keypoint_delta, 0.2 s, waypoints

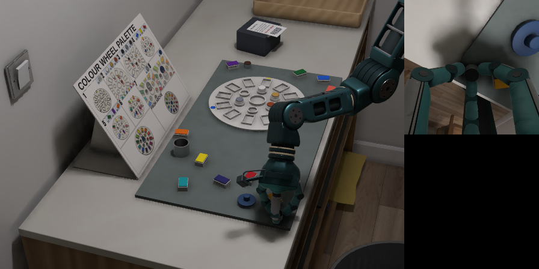R 153 1093 1193, 0 100 0, 24 0 97, 24, tips 0 -21 151, 17 10 151, -17 10 151. Base. Camera 1121, -1 58 81, 100 3 0

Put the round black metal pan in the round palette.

R500500500501500505499500495t500504501i497498501m503498501 B500500500
